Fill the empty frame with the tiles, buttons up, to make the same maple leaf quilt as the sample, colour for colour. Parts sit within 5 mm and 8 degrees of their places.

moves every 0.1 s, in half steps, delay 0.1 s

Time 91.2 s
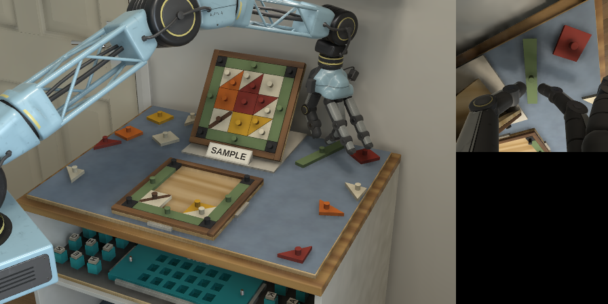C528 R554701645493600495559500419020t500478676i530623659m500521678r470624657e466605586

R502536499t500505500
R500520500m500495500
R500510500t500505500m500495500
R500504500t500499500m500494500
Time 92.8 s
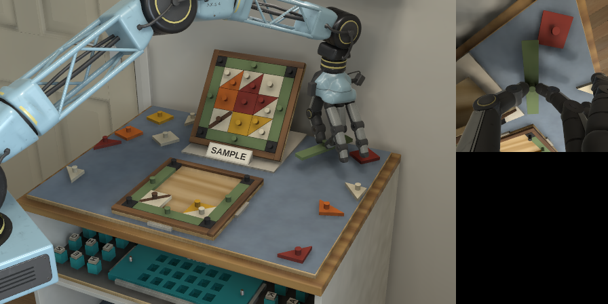C528 R553698633492600497544500410010t500483676i530609669m500516679r470609669e462591582

R433482421498542501500
R411484440498542501500
R396492455498542501500
R388498468498544501500
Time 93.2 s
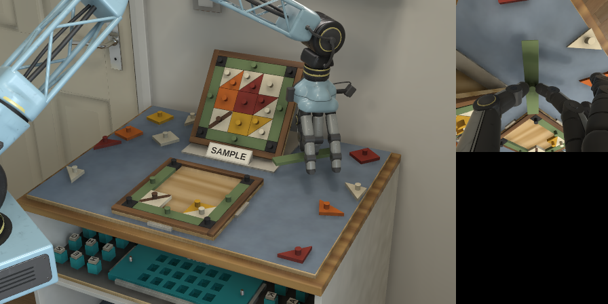C528 R539695620491600499519501402010t500483676i530608669m500516679r470608670e453576578

R383500479498546501500
R380500489498546501500
R381500495498544501500
R380502502499544503500
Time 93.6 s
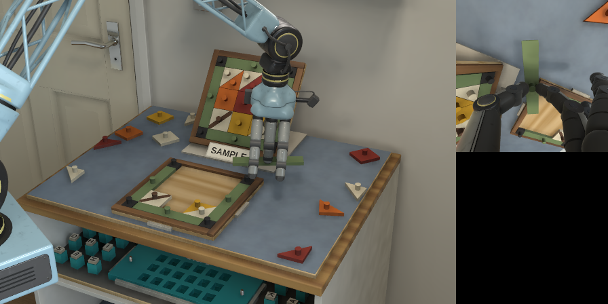C528 R515695616492600502486501401010t500483676i530608669m500516679r470608670e436561577

R382506506499544503500
R391506508498540501500
R405506509498534501500
R428504507501526502500
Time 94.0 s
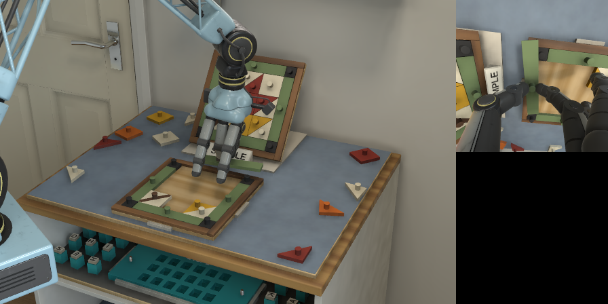C528 R490697617493600504455500411010t500483676i530608669m500516679r470608670e417551576

R452504505501518502500
R475502503498510501500
hold
hold
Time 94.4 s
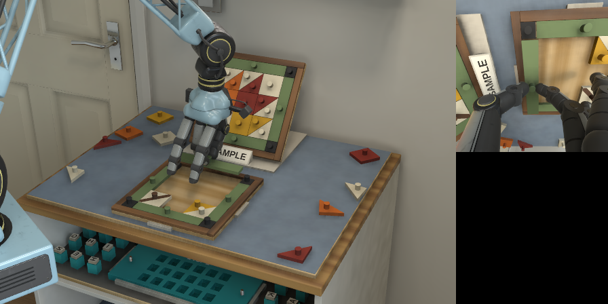C528 R483697618493600504447500415010t500483676i530608669m500516679r470608670e412549576

hold
R500516500502500504500
R496530502503500505500
R500534500503500505500
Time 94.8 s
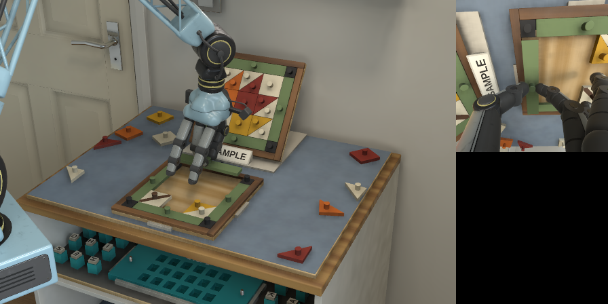C528 R483699618491600505447499415010t500483676i530608669m500516679r470608670e413550577

R502522499504500505500
R505510496
R506504495500500500500
R504504498498500496500
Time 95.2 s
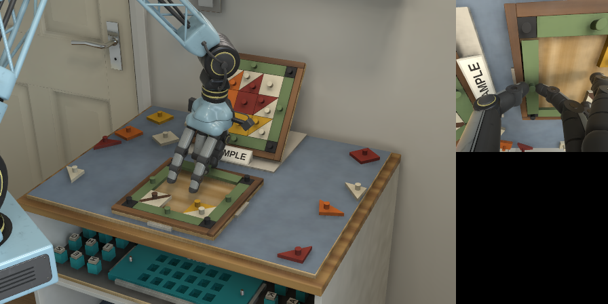C528 R483703618489599507447500415010t500483676i530608669m500516679r470608670e417552578

R501504502497500493500
R500504504496500491500
R499502507497500493500
R499504507
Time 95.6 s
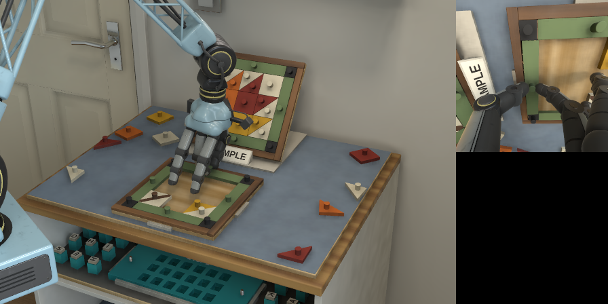C528 R484704618494600504447500415010t500483676i530608669m500516679r470608670e415553580

R501504502499500498500
R501504502
hold
hold
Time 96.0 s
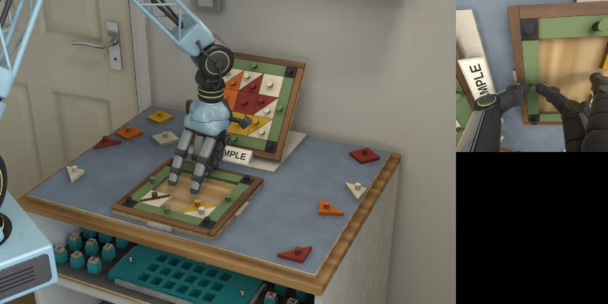C528 R484704619495600504447500415010t500483676i530608669m500517679r470608670e414553580

R500500500
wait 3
Rt500501500m500495498
R500502500t500501500m500499500
Rt500499500m500501500
hold
Rt500498500m500501500
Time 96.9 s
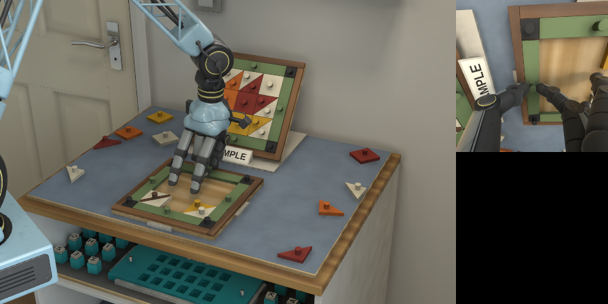C528 R484705619495600504447500415011t500483676i530608669m500518679r470608670e414553580

R499500498t500497500m500501500
R499488498t500494500m500504499
R502474499t500493500
R501464497t500496500i500505496r500505496
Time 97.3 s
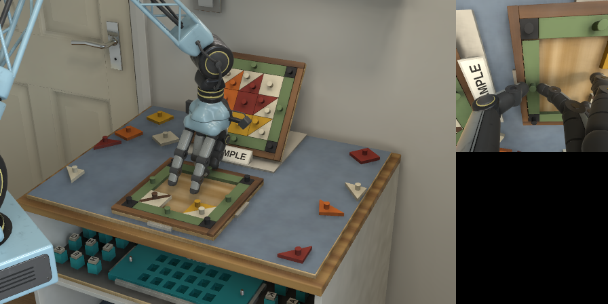C528 R484704618495600504447500415015t500481675i530608669m500519679r470608670e414552580

R495466494500498500500i500511493m500501500r500511492
R477478497498492501500i500513491m500499500r500513490
R458490508497484499500i500511492r500511491
R441500538499476498500i500506495r500507494
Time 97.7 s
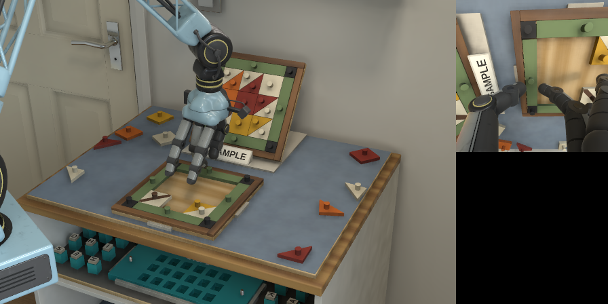C528 R481697618494600503450500413021t500477675i530620662m500522678r470618662e409548576

R432500567499472498500
R428500588498466496500i500502498r500503498
R431500600498464496500
R437500606498464496500i500501499
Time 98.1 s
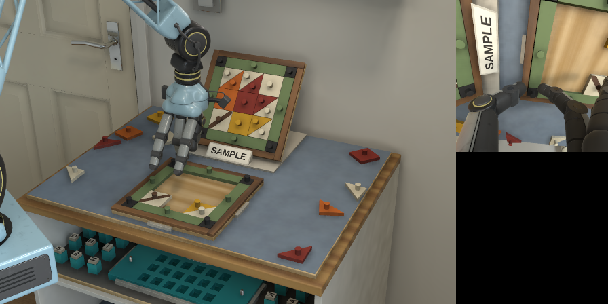C528 R467697632496600501470500405020t500477675i530624658m500521678r470625657e401550581

R445500609501464497500
R450502611501464497500
R454504611501466497500
R467506601501470497500
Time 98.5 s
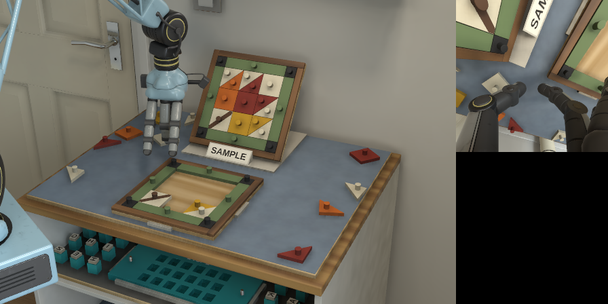C528 R456698654498600500495499400020t500477675i530625657m500521678r470625657e397556589

R480506586501474497500
R496504559501480497500
R504502538502488499500
R504502518503494501500
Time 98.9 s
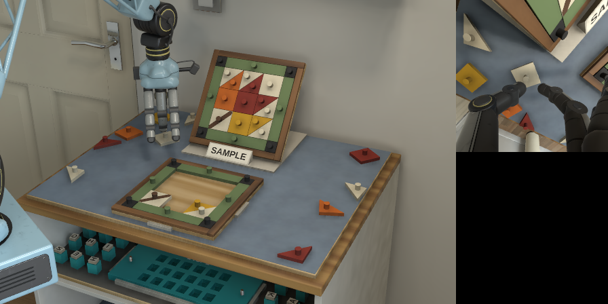C528 R453699670500600499512499401020t500477675i530625657m500521678r470625657e396563596

hold
R502500499502500499500
hold
R500502500
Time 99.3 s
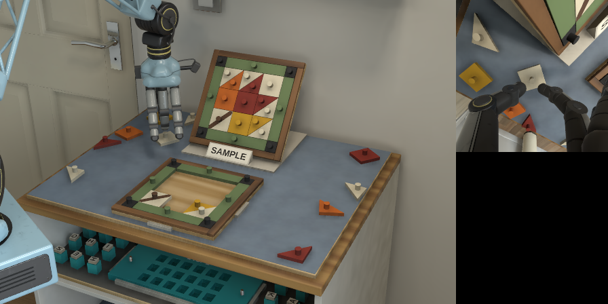C528 R453699672500600500514500401020t500477675i530625657m500521678r470625657e397563596

R503518497
R504536494
R502540495
R499532498t500501501m500498500
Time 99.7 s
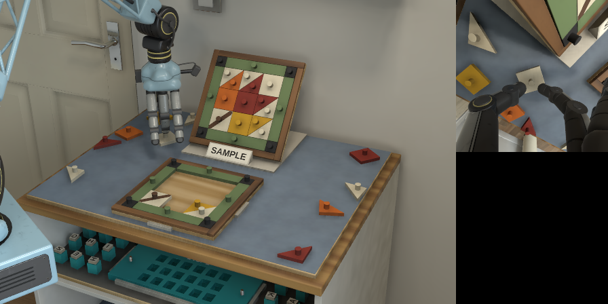C528 R454704671500600500514500401020t500477675i530625657m500521678r470625657e398565598

R499518498t500504501m500494500
R502510499
Rt500505500m500495500
R499506498t500501500m500494500
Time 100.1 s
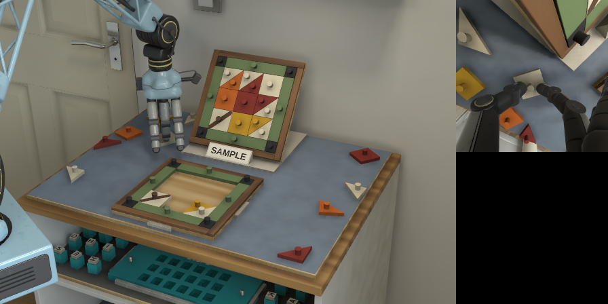C528 R454707671500600500514500401015t500479676i530625657m500517678r470625657e398566598

Rm500494500
R499504498t500502499m500498499
R499494498t500505498i500496503m500496498r500497503
R499480498i500493506r500494505
